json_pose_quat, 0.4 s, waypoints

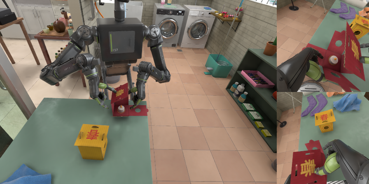R 454 -130 110, 13 73 -67, 72 -53 -44, 51, tips 15 1 125, 15 92 125, 6 43 74, -10 40 66, -21 39 60. L 412 -25 29, -4 -71 -70, -88 -30 36, 44, tips 15 -5 125, 16 -86 126, 6 -43 72, -10 -41 64, -21 -39 58. Base. Camera 1010 -165 619, -73 24 -64, 26 96 6
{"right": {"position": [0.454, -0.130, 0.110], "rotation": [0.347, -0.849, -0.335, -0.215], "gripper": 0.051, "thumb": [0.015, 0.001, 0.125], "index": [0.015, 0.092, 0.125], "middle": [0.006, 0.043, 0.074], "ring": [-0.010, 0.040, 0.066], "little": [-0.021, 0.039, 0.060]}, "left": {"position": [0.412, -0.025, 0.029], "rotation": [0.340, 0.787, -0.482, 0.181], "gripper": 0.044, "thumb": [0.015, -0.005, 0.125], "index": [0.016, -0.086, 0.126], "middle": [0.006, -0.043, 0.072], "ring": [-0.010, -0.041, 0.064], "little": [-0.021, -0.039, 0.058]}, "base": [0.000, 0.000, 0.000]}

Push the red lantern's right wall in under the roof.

{"right": {"thumb": [0.015, 0.002, 0.125], "little": [-0.021, 0.039, 0.059]}, "left": {"position": [0.412, -0.025, 0.027], "rotation": [0.341, 0.788, -0.481, 0.178], "gripper": 0.039, "thumb": [0.015, -0.009, 0.125], "index": [0.015, -0.085, 0.126], "middle": [0.006, -0.043, 0.068], "ring": [-0.010, -0.041, 0.061], "little": [-0.020, -0.040, 0.055]}}
